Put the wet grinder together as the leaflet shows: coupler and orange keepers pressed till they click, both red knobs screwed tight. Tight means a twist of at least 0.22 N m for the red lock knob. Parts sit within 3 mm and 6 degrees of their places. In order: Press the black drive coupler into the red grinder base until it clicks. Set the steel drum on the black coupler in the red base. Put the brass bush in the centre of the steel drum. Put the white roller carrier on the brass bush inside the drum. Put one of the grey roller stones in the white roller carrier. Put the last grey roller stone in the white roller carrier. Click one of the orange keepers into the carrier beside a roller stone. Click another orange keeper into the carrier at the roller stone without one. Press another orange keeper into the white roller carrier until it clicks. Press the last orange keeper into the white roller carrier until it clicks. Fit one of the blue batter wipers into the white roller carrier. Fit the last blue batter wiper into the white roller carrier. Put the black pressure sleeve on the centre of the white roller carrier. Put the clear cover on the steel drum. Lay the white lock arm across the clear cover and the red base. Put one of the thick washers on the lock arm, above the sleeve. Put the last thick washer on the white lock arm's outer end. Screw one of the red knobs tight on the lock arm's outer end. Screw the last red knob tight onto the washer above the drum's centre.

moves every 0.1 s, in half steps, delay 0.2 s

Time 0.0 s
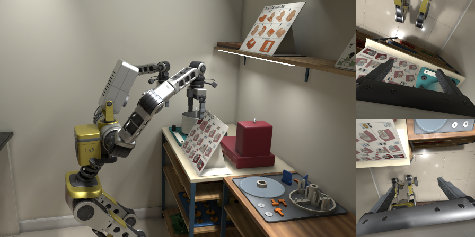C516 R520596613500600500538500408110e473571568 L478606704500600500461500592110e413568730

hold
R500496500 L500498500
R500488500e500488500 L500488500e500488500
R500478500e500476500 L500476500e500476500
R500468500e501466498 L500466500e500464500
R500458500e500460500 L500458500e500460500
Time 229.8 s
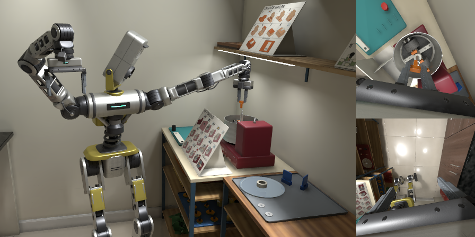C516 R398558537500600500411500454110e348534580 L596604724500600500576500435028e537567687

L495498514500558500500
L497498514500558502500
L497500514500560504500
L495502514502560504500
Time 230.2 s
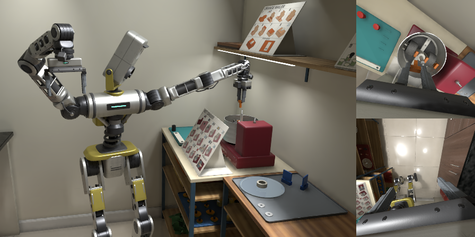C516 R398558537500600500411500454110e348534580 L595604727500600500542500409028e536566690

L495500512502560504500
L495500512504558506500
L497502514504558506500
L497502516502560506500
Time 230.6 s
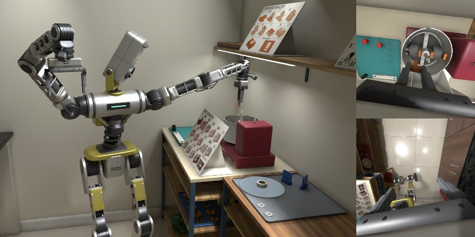C516 R398558537500600500411500454110e348534580 L594604730497600503498503400028e535567694

L495500514502560506500
L495500514505558508500
L497500514504558506500
L497502516502560506500
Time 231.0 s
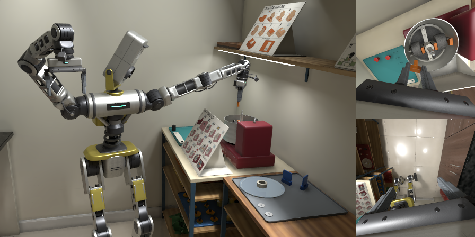C516 R398558537500600500411500454110e348534580 L593604733495600507456504410028e535568696

L497500514502560506500
L497500514504560506500
L497500514504558506500
L497500514504558506500
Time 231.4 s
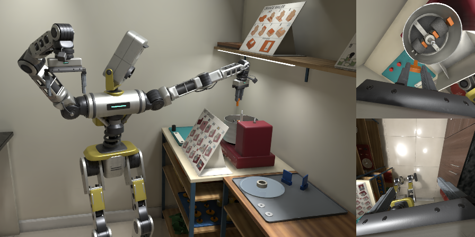C516 R398558537500600500411500454110e348534580 L592604736494599512422503438028e535568694

L497506514504556506500
L499532510502540506500
L500558504500520504500
L500562502
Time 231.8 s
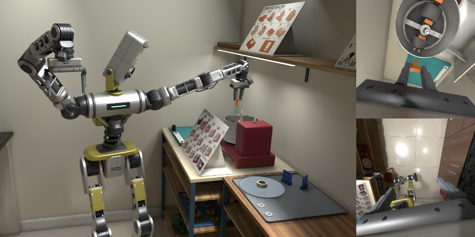C516 R398558537500600500411500454110e348534580 L592605739497598517403501474028e536567689

L500546500
L498530500
L500518500
L500508500
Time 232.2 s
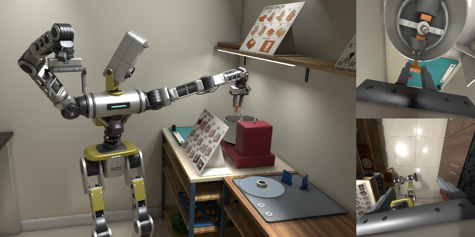C516 R398558537500600500411500454110e348534580 L592617740496598517402500479028e538571685

hold
L500500500
hold
hold
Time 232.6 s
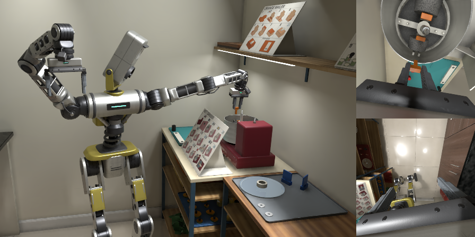C516 R398558537500600500411500454110e348534580 L592618740496598517402500479028e539571685

hold
hold
hold
L500500498
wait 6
L502506498494502496490
L502516498488502495490
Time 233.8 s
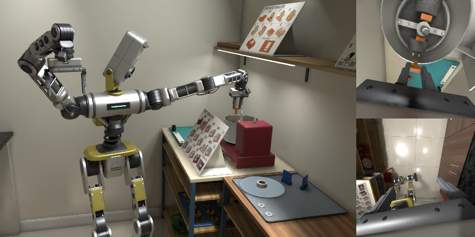C516 R398558537500600500411500454110e348534580 L592618739496598517402500479028e539571684

L500532500490502497490
L500542500496500498500
L500540500
L500530500
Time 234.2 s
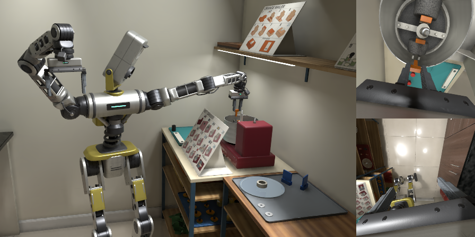C516 R398558537500600500411500454110e348534580 L592624739499599511402501480027e539572685

L500526500
L500526500
L500530500
L500532500
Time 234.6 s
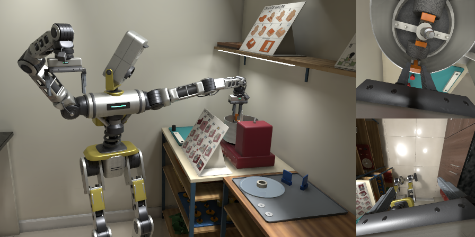C516 R398558537500600500411500454110e348534580 L592631739499599511402501479027e539574685

L500530500
L500524500
L500520500
L500524502
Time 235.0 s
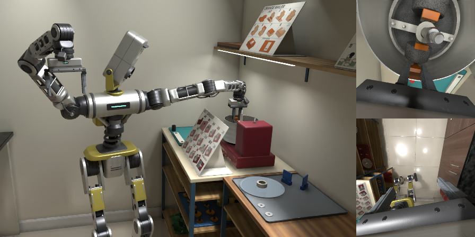C516 R397558537500600500411500454110e349534580 L592636739499599511402501480027e540576684

hold
hold
L500518504
L500510504
L500506502
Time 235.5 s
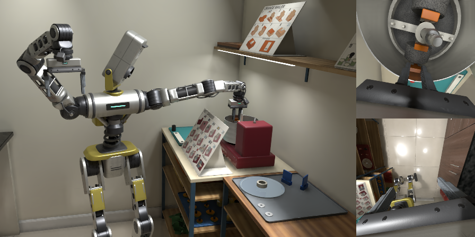C516 R397559537500600500411500454110e348534580 L592636739499599512402502480027e540577684

L500502502
L500500502
hold
hold
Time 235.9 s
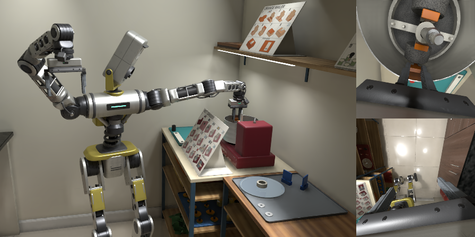C516 R398558537500600500411500454110e349534580 L592636739499599510402501480027e540576684

L500500502502500500510
L500502502502500500509
hold
hold
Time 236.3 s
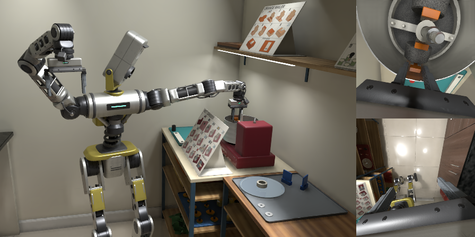C516 R398558537500600500411500454110e349534580 L592636739499599511402501480036e540576684

hold
hold
L500480500
L500456500
L500432498498494500500
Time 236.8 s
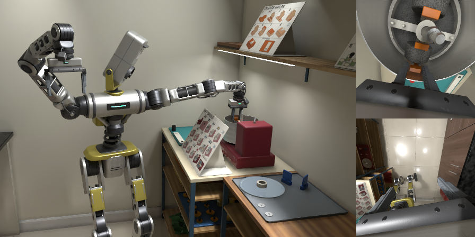C516 R398558537500600500411500454110e349534580 L592635739499599511402501480036e540576684

L493422490496486498500e494478498
L467426466494476498500
L443438438492466499500
L428454421492460499500
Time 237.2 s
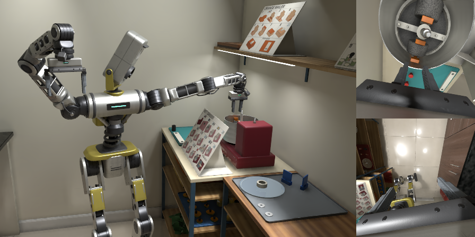C516 R398558537500600500411500454110e349534580 L589620736499600508405501470036e539570681

L424470420492460499500
L432482429492466499500
L445490440494472498500
L458494455496480500500
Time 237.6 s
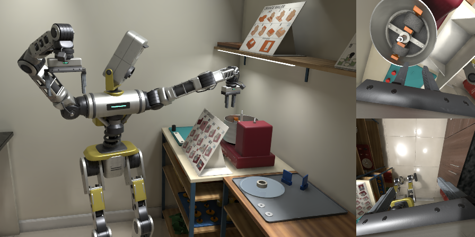C516 R398558537500600500411500454110e349534580 L575612720500600502416501445036e534561659

L469498466496486500500
L478500480498490502500
L487500487498494502500
hold
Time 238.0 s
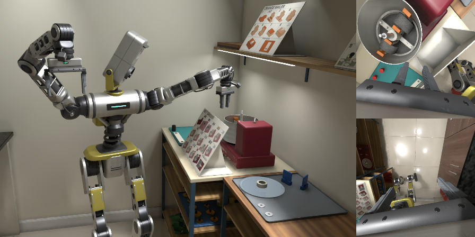C516 R398558537500600500411500454110e349534580 L568611713501600500423501436036e531560651

L498500498500498500500
hold
L500500500500500500500
B501500500
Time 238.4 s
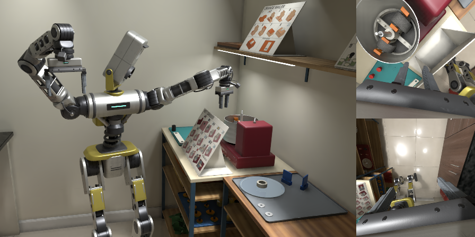C516 R398558537500600500411500454110e349534580 L567611712500600500424500435036e531559650

B506500499
B516500498
B527500496
B538500494
B548500493
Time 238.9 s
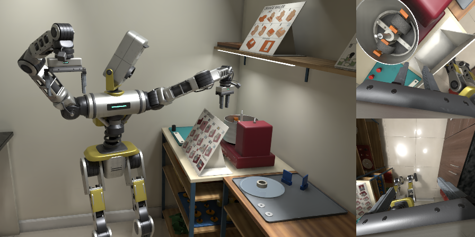C516 R399558534500600500411500454110e351534575 L569611708500600499424500435036e533559644

B556499492
B561499492
B565499491
B567500490
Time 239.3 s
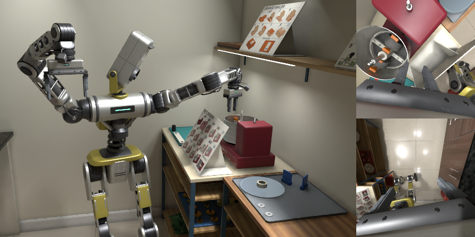C516 R406558515500600500410500456110e359534557 L580611685500600500423500437036e543559621

B567500490
B565500491
B561499492
B556499492
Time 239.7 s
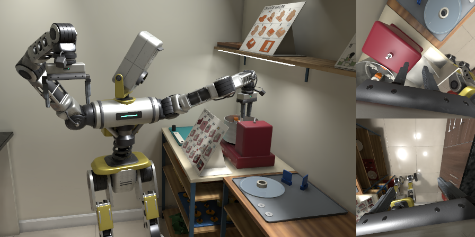C516 R415558490500600500409500458110e369534533 L593611655500600500421500439036e555559592

B548500493
B539500494
B528500496
B517500497
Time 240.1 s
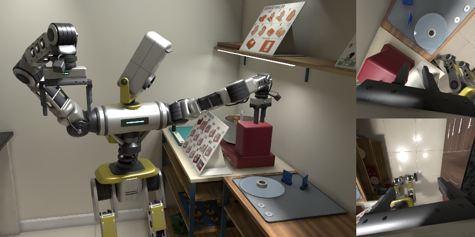C516 R422559469500600500408500460110e376534515 L604611630500600500419500441036e563559570

B507500499
hold
hold
hold
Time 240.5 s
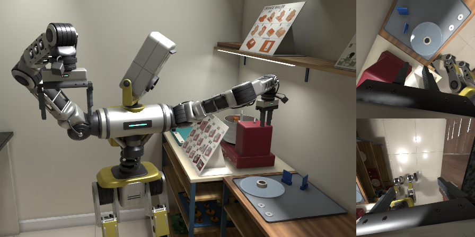C516 R423559463500600500408500461110e378534511 L606611624500600500419500441036e565559565

hold
hold
hold
L512516498500502500485
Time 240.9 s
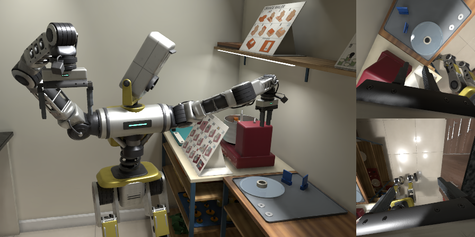C516 R423558464500600500408500461110e378534511 L606611624500600500419500441036e565559565

L527534494
L543556489500502500500
L554570485500504500500
L565584486500506500500
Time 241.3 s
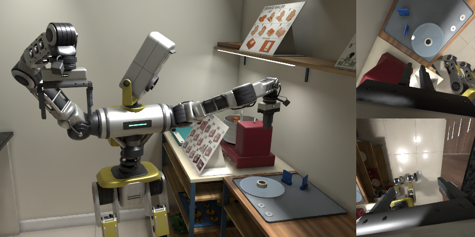C516 R423558464500600500408500461110e378534511 L611618623500600500418500442021e567563566

L570594483500506500500
L570598483500506498500
L568596483500506498500
L559584487500506498500
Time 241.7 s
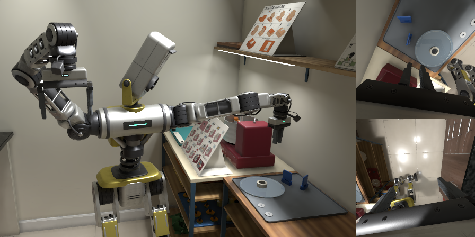C516 R423558464500600500408500461110e378534511 L625637619499600500416499446021e573573571

L549572488
L537554490500502498500
L527538494502502498500
L517522495
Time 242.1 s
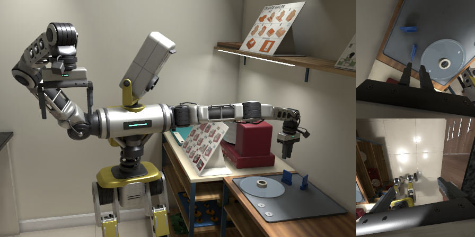C516 R423558464500600500408500461110e378534511 L636653617500600500414499448021e577583579

L510514498500502500500
hold
hold
L500500500
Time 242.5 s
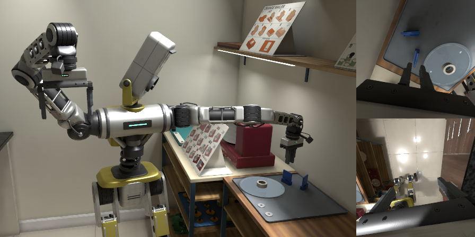C516 R423558464500600500408500461110e378534511 L639656616500600500414500450021e578586581

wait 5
L500500502
hold
hold
hold
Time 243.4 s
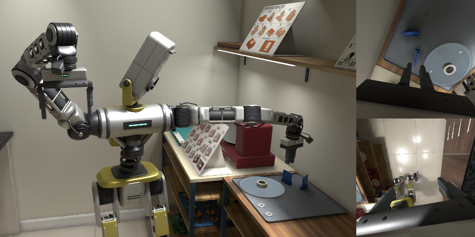C516 R423558464500600500408500461110e378534511 L639656616500600500414500450021e578586581

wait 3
L498520500
L496540499
L496552499500498500500
L496552499
L498546498
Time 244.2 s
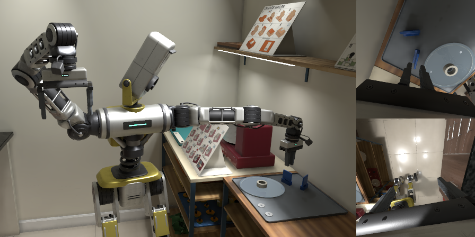C516 R423558464500600500408500461110e378534511 L638662616500600500414500449021e578589581

L500538498
L500528500
L500518500
hold
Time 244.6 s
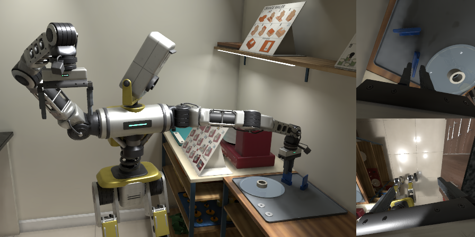C516 R423558464500600500408500461110e378534511 L638671616500600500414500449021e578594582

hold
hold
L500500500500500500479
hold
